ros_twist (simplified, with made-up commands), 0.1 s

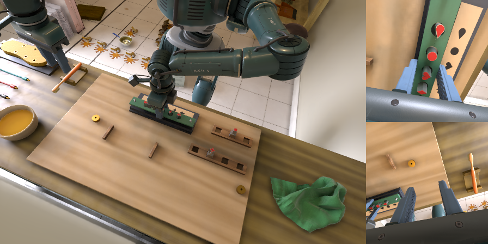R 543 -150 1085, 0 0 -100, 0 -100 0, 40. L 426 103 909, 0 0 -100, -99 -12 0, 34. Base. Camera 774 316 1486, -50 -19 -84, -46 88 8

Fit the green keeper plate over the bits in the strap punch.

right_twist: {linear: {x: 0.000, y: 0.000, z: 0.000}, angular: {x: 0.00, y: 0.00, z: 0.00}}
right_gripper: {position: 0.040}
left_twist: {linear: {x: 0.000, y: 0.000, z: 0.000}, angular: {x: 0.00, y: 0.00, z: 0.00}}
left_gripper: {position: 0.046}
cmd_vel: {linear: {x: 0.000, y: 0.000}, angular: {z: 0.00}}
